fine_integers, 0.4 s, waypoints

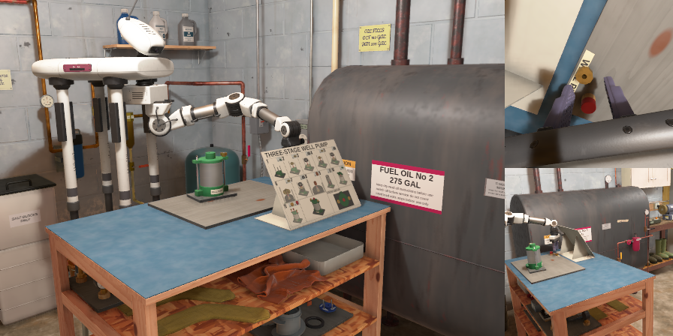R 863 -164 76, 0 1 -100, -100 -9 0, 42. Base. Camera 1122 -1962 542, -22 95 -21, 97 22 -1
86312,-16360,7569,-23200,21127,74,4248,0,0,0

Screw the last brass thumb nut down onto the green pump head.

87006,-16422,5084,-25034,18954,64,4248,2,0,0
